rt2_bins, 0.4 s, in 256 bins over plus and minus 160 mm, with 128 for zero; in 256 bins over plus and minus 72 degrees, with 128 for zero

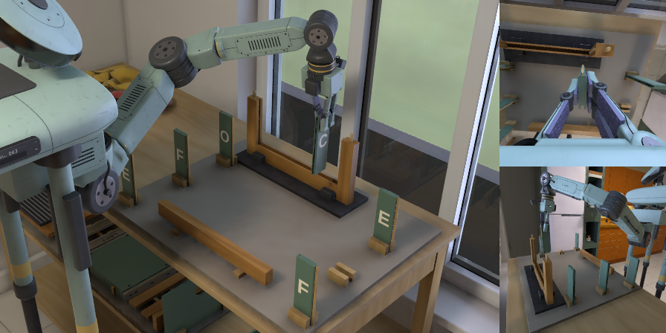R 761 -227 269, 15 2 -99, 7 -100 -1, 11. Base. Camera -414 -1135 1036, 61 60 -52, 71 -71 1

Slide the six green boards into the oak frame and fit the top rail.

0 156 145 122 128 129 186 255 128 128 128
